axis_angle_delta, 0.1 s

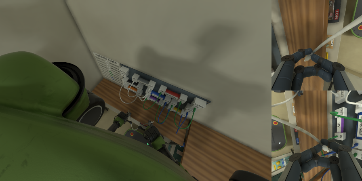R 258 -6 968, 62 13 -78, 78 3 63, 0, tips 0 6 138, 12 18 147, -12 -20 98. L 273 225 799, 60 1 -80, -80 9 -60, 0, tips 0 -6 137, 12 -20 147, -12 20 98. Base. Camera 88 32 1795, 43 24 -87, 49 -87 0

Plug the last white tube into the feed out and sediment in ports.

right position: 0.2 2.3 1.2; rotation: 0.23 -0.11 0.97 3.5; thumb: 0.0 1.7 -1.2; index: 0.0 -2.7 -1.2; middle: 0.0 -0.2 -0.1
left position: -0.2 0.0 0.0; rotation: -0.11 0.11 -0.99 4.0; thumb: 0.0 -1.6 -1.2; index: 0.0 2.5 -1.0; middle: 0.0 0.1 0.0
